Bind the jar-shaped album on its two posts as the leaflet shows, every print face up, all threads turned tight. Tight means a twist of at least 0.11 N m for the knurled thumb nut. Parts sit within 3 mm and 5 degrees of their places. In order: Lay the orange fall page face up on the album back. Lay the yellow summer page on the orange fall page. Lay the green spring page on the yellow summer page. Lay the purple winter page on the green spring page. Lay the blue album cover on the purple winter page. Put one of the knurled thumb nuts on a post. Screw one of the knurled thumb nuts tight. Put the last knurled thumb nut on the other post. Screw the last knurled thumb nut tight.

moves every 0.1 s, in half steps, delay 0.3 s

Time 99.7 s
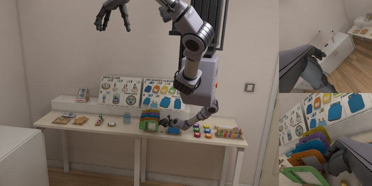C517 R543715724415547522524498597000t515542622i521553623m505553623r488541558l473538553e634647660 L472508498500600500592500461096t515512623i526395624m505394625r484394622l460398603e549513471

R531460498500502502500
R551450490492510509500r500501500l500501499
R559448480486518517500
R557450473483524523500
R555452473483524523500
R557452473483524523500
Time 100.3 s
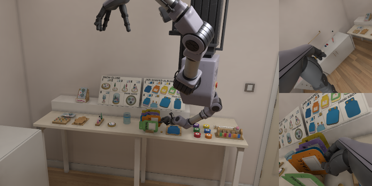C517 R549708723414546524527501596000t515543622i521554624m505553623r488542556l472539551e642643659 L472508498500600500592500461096t515512623i526395624m505394625r484394622l460398603e549513471

R556454475483526523500
R545464479482526525500i499486494
R535472481480524524500
R521486486483524523500
R514496491483524523500
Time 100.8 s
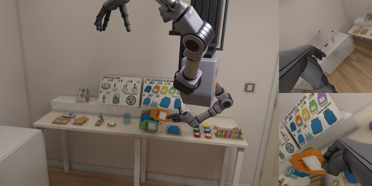C517 R564694717413533536545524586000t515543622i521554624m505553623r488543556l472540551e657633653 L472508498500600500592500461096t515512623i526395624m505394625r484394622l460398603e549513471

R506502491483524523500
R505504495483524521500
R503506495481524523500
R503506497481524523500
R503506497481524521500
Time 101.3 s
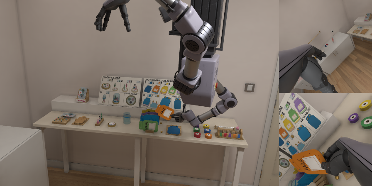C517 R571690714417522551555548568000t515543622i521554624m505553623r488543556l472540551e660632646 L472508498500600500592500461096t515512623i526395624m505394625r484394622l460398603e549513471

R501508494483524521500
R501510494483524523500
R503510495481524523500
R505512497481524521500
R503516497481524521500
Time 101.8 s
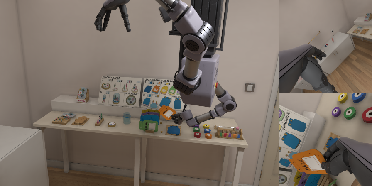C517 R572692713426516566555570545000t515543622i521554624m505553623r488543556l472540551e657636640 L472508498500600500592500461096t515512623i526395624m505394625r484394622l460398603e549513471

R501520496481524523500
R503524495481524523500
R503526495481524523500
R503528497481524523500
R501532496481526523500
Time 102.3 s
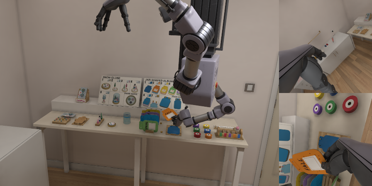C517 R573696712439515578547586520000t515543622i521554624m505553623r488543556l472540551e653639635 L472508498500600500592500461096t515512623i526395624m505394625r484394622l460398603e549513471

R503534497481524521500
R503534497481524521500t505526486i499485492
R502532498483522521500
R503534497483522521500
R503532497484522519500
